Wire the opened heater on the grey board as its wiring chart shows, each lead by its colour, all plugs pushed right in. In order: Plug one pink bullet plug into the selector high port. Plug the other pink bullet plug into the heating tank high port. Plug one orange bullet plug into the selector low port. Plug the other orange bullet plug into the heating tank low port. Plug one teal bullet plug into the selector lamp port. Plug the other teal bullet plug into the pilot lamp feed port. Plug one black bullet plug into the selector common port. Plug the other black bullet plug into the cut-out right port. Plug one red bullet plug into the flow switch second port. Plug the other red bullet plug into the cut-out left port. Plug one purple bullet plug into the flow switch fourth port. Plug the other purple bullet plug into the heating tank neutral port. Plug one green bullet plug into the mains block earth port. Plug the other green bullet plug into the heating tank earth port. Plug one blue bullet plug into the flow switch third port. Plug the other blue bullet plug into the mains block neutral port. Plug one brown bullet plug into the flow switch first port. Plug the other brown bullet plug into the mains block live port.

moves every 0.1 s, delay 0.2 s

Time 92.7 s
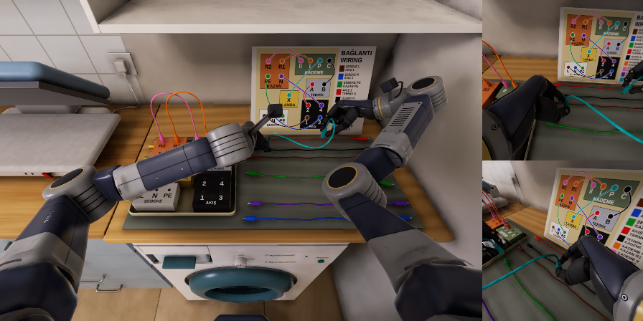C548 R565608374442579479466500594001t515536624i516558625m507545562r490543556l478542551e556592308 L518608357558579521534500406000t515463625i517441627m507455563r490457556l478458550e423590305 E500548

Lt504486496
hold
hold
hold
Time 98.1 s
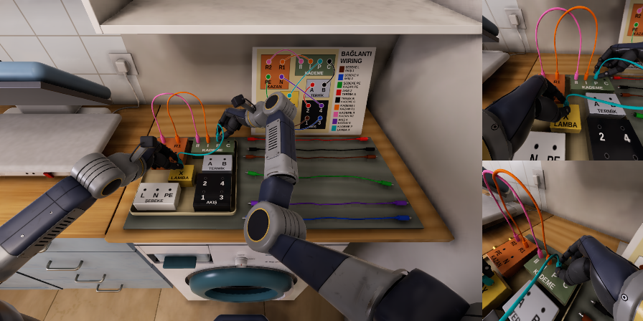C548 R483620383442580484467494594001t516536623i516559625m507545563r490543556l478542551e516601293 L454620352555580525534505406000t517463625i516441626m507455563r490457556l478458551e384597257 E500548

Rt500514495 Lt500482493
hold
Rt500517494i502482493 Lt500478491i502524489
R500501499t502525489i504474488 L502500500t502470486i504532484
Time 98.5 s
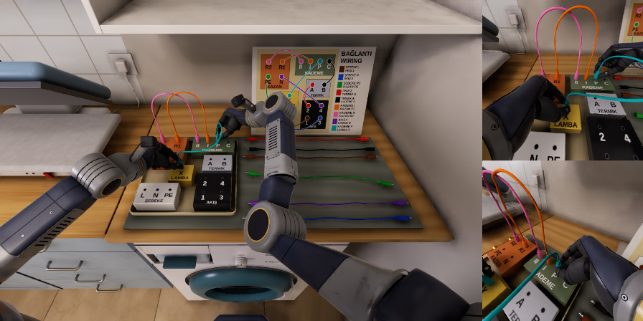C548 R483620383442580484467494594000t516537623i517558625m507545563r490543556l478542551e516601293 L454620352555580524534505406000t517463625i517441627m507455563r490457556l478458551e384597256 E500548

Rt502526488i505473487 Lt502469485i503533483
R501506499t503527487i506472486 L501503500t503468485
R501511498 L501508499
R501514497 L501511499
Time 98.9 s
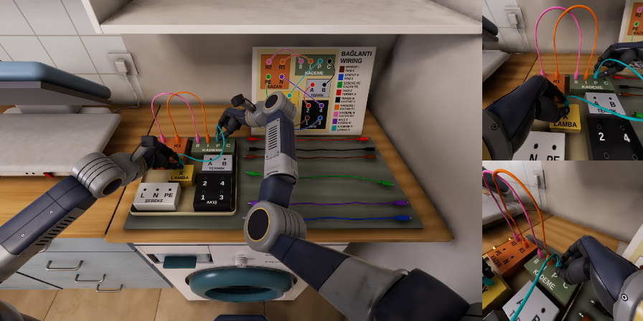C548 R483620383442580484466494594000t516537623i516558625m507545563r490543556l478542551e516601293 L455620352555580524534505406000t515463624i517442626m507455563r490457556l478458551e384597257 E500548

R501516497 L500513499
R500516497499499499500t500525488 L500513500498500501500
hold
hold
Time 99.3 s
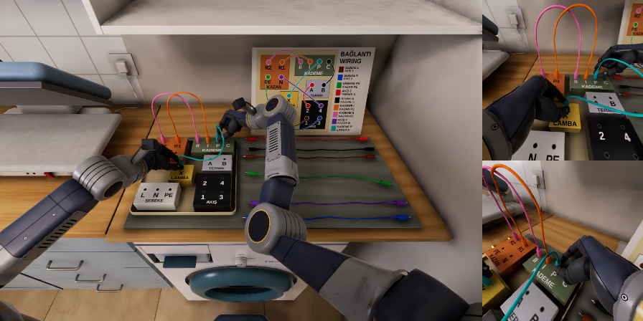C548 R483622384442580485467493594000t518539623i516558625m507545563r490543556l478542551e517602293 L454622353555579525534506406000t515462624i516442626m507455563r490457556l478458551e384598256 E500548

hold
R499505498 L502504500e498497503
R498500498 L502501500
R498499498 L501501500
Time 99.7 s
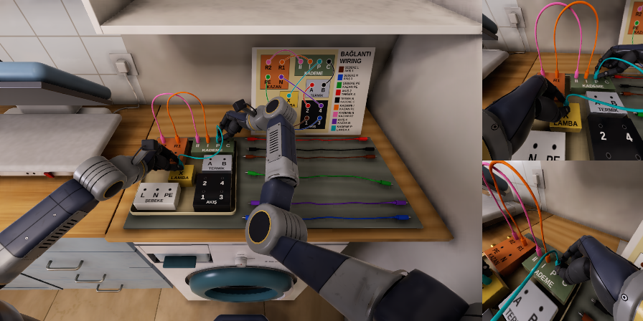C548 R483623384441580486467493594000t519539622i516558625m507545563r490543556l478542551e517602293 L454622353555579525534506406000t516462624i516442626m507455563r490457556l478458551e384598256 E500548

R499500498 L501501499
hold
Rt499524489i506471486
L501499499
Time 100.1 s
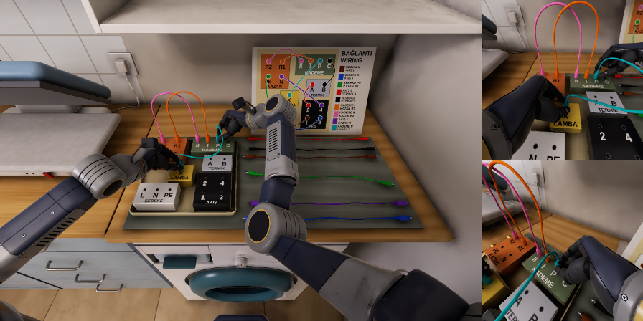C548 R483622383442580484466494594000t517539623i516558625m507545563r490543556l478542551e517601292 L454622352555580524534505406000t515463625i516442626m507455563r490457556l478458551e384597256 E500548

hold
hold
hold
Rt500521491i505475488 L501501499t504473488i505529487
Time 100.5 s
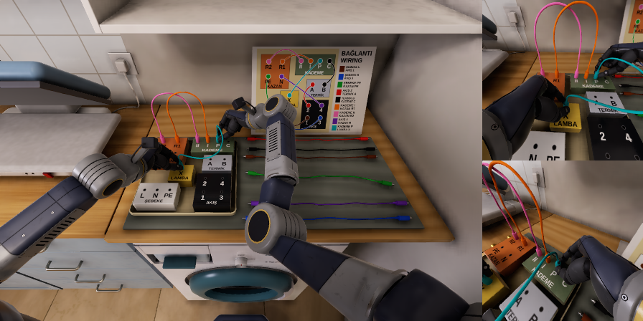C548 R483622383442580484466494594000t516539623i516558625m507545563r490543556l478542551e517601292 L454622352555580524534505406000t515463625i516442626m507455563r490457556l478458551e383596256 E500548

Rt500509497i502489496 Lt501488496i502513496
R500500498t500499500i500501500 Lt500501500i500499500
R501500499t500498500i500502500 Lt500502500i500498500
R501500499t500497500i500502500 L501500499t500503500i500497500
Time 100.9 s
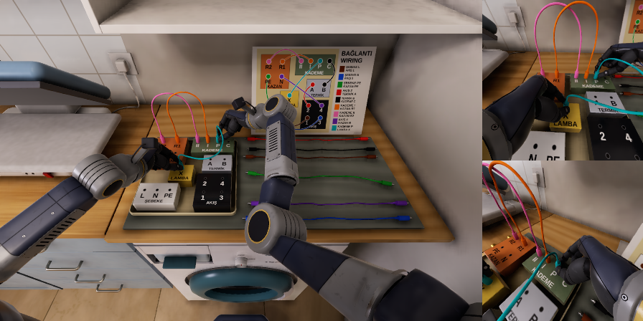C548 R483622383442580484466494594000t516538623i516558625m507545563r490543556l478542551e517602292 L454622352555580524534505406000t515463625i516441627m507455563r490457556l478458551e384597256 E500548

R502499499t500496500i499503500 L500499499t500504500i500497500
R508493501t500493501i500505500m500498503r500498503l500499503 L495493499t500508500i499493499m500501504r500502503l501502502
R517485504t499494501i499505500m500499503r500497504 L489486499501500500500t500506500i499495499r500501503l500501503
R529480505501501498500i500503500m500499507r500498506l501498506 L488482504i499498499m499501508r500502506l501502506
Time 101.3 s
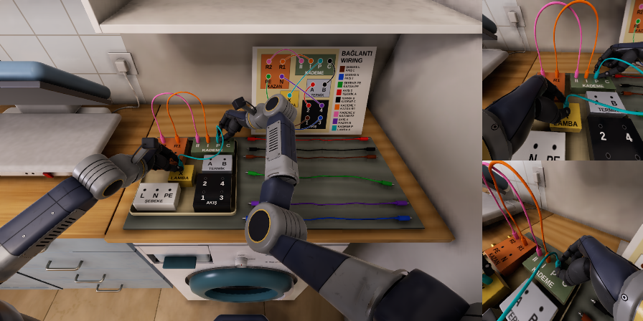C548 R483622382443580484466494594002t516536623i516561625m507545563r490543556l478542551e517601292 L454622352555580524534505406004t515466625i516439627m507455563r490457556l478458551e384597256 E500548

R540480505501502495500t499498501l500499503 L490481510m499500505
R547484505501503491500r500500503l500500503 L496486510m500500504l500500503
R549488504502503487500t500499500i500499500m500500502r500500502l500500502 L502489507501500501500m500500502r500500502l500500502e498489511
R550492501502504485500m500500502r500500502 L510484506503498506500m500500502r500500502l500500502
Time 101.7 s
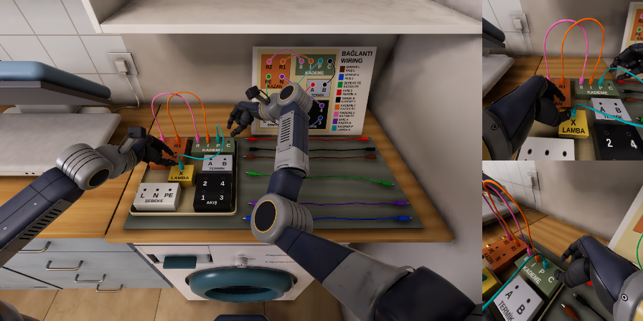C548 R495615385445583486467495594011t515529624i515566625m507543569r490540562l478540556e521599296 L449615354555580524534505406012t515472625i515434626m506457570r490459562l479461557e381591257 E500548

R550495499502504484500r500500502 L520477504505496511500m500500502r500500502
R550498499502504484500m499500502r500500502l501500501e513499506 L530474497507495513500m500500502r500500502
R551500499502504485500m499500502r500500502 L537475490508495514500m500500502
R550501498502505485500m500500502 L540477482508495514500r500501501e522483549
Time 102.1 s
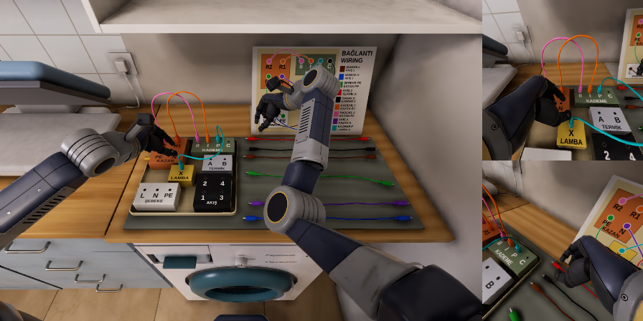C548 R518611386464593491472499596011t515528624i515566625m507543572r490540564l478540558e527598300 L453608358547583529536512407012t515472625i515434626m506457572r490459564l478461559e382587265 E500548

R550503498502505484500l500499501 L541479476507495513500r500501501e530480553
R549504497502504484500 L540482472506496513500e537480553
R549504497502504485500 L539486471506496512500e547482551
R549505497502504485500 L536491472505496511500e551483546
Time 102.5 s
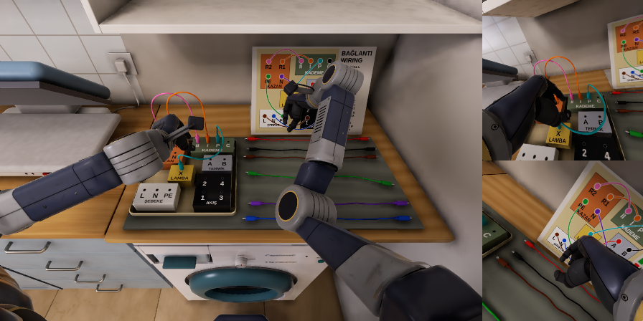C548 R541612386487599496480501598011t515528624i515565625m506543574r490540566l479540559e533600301 L468598351527587542538530413012t515472625i515434626m506457574r490460566l478461559e391579286 E500548

R549506497502504485500 L531495475504497510500
R549506496502505485500 L523500482503498508500
R549506495502505485500 L515504489502498505500
R547507495502504485500 L507503494e514496506
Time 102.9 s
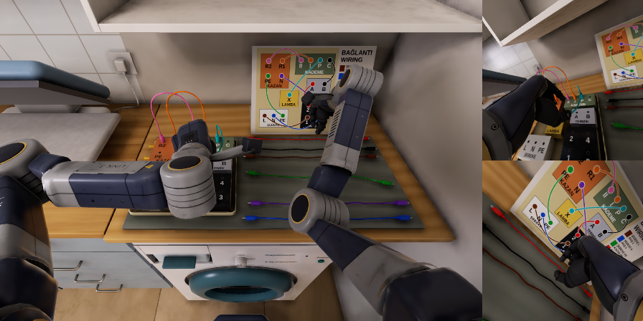C548 R564614385510599499486503599011t515528624i515565625m507543574r490540566l479539559e540603301 L483592340510586550537544418012t515472625i515434626m506457574r490460566l478461559e412572306 E500548

R547508496502504485500 L501501498500500501500
R547508496502504484500
R547510495502504485500
R543511495502504487500
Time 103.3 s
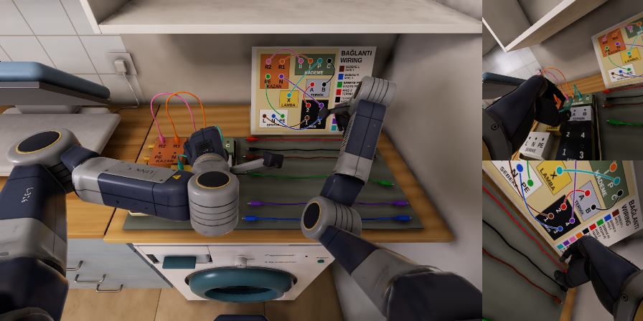C548 R584618384530596500493502600011t515528624i515565625m507543574r490540566l479539559e547608298 L487594337505585552536547420012t515472625i515434626m506457574r490460566l478461559e420571309 E500548

R537511495502503489500e508507494
R526511497501502493500
R514510498
R506506498
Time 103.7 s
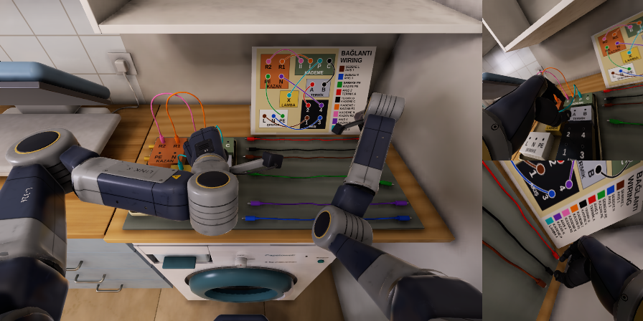C548 R607623382551586500500500600011t515528624i515565625m507543574r490540566l479539559e552612295 L487594337505585552536547419012t515472625i515434626m506457574r490460566l478461559e420571309 E500548

hold
hold
hold
hold
R499499499
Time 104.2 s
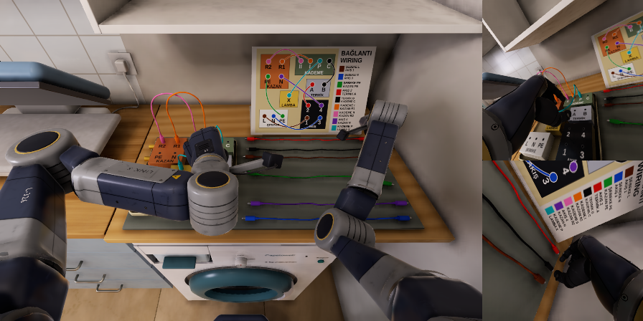C548 R611626382553585500501500600011t515528624i515565625m507543574r490540566l479539559e554613294 L487594337505585552536547419012t515472625i515434626m506457574r490460566l478461559e420571309 E500548

R498499499 L499500498
hold
hold
R499499499
hold
